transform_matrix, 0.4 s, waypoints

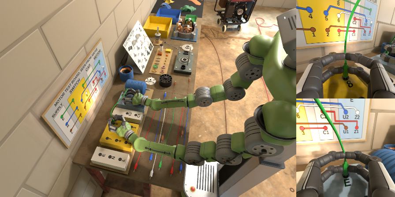R 780 -176 104, 98 -18 -2, -18 -98 1, 0, tips 19 -5 129, 18 4 128, -18 11 129, -18 -13 129. L 779 40 107, 87 -50 0, -50 -87 -1, 0, tips 19 4 129, 18 -6 131, -18 -11 129, -18 12 129. Base. Camera 395 594 1042, 16 -63 -76, -97 -24 -1
right matrix: 0.020 -0.178 0.984 0.780 0.002 -0.984 -0.178 -0.176 1.000 0.006 -0.019 0.104; gripper: 0.000; thumb: 0.019 -0.005 0.129; index: 0.018 0.004 0.128; middle: -0.018 0.011 0.129; ring: -0.018 -0.013 0.129
left matrix: -0.007 -0.501 0.865 0.779 -0.005 -0.865 -0.501 0.040 1.000 -0.008 0.003 0.107; gripper: 0.000; thumb: 0.019 0.004 0.129; index: 0.018 -0.006 0.131; middle: -0.018 -0.011 0.129; ring: -0.018 0.012 0.129
base: 0.000 0.000 0.000

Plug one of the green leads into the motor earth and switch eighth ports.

right matrix: 0.019 -0.171 0.985 0.776 0.012 -0.985 -0.171 -0.177 1.000 0.015 -0.016 0.088; thumb: 0.018 0.015 0.110; index: 0.018 -0.027 0.098; middle: -0.018 -0.023 0.099; ring: -0.018 0.022 0.100
left matrix: 0.009 -0.500 0.866 0.776 -0.007 -0.866 -0.500 0.041 1.000 -0.002 -0.011 0.091; thumb: 0.019 -0.018 0.110; index: 0.018 0.028 0.095; middle: -0.018 0.022 0.099; ring: -0.018 -0.021 0.101
